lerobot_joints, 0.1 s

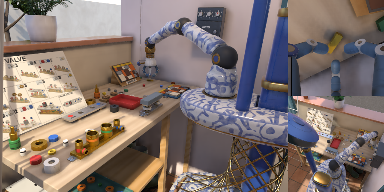R joints 33 62 10 55 -17 60 44, 610 -324 809, 2 -13 -99, 43 -90 12, 32, tips 0 -23 132, 21 12 133, -21 12 133. Torso joints 485. Base. Camera -121 1042 1193, 47 -82 -32, -86 -50 3
{"j1.pos": 32.7, "j2.pos": 62.0, "j3.pos": 9.9, "j4.pos": 55.3, "j5.pos": -17.0, "j6.pos": 59.5, "j7.pos": 44.5, "grip.pos": 22, "thumb_x.pos": 0.0, "thumb_y.pos": -23.5, "thumb_z.pos": 132.4, "index_x.pos": 20.9, "index_y.pos": 11.8, "index_z.pos": 132.8, "middle_x.pos": -20.8, "middle_y.pos": 11.7, "middle_z.pos": 133.0, "t1.pos": 484.9, "forward.pos": 0.0, "left.pos": 0.0, "turn_left.pos": 0.0}

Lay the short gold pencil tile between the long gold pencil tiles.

{"j1.pos": 32.6, "j2.pos": 62.2, "j3.pos": 9.9, "j4.pos": 55.1, "j5.pos": -17.0, "j6.pos": 59.8, "j7.pos": 44.4, "grip.pos": 22, "thumb_x.pos": 0.0, "thumb_y.pos": -23.4, "thumb_z.pos": 132.5, "index_x.pos": 20.8, "index_y.pos": 11.9, "index_z.pos": 132.9, "middle_x.pos": -20.7, "middle_y.pos": 11.6, "middle_z.pos": 133.0, "t1.pos": 484.8, "forward.pos": 0.0, "left.pos": -0.2, "turn_left.pos": 0.0}
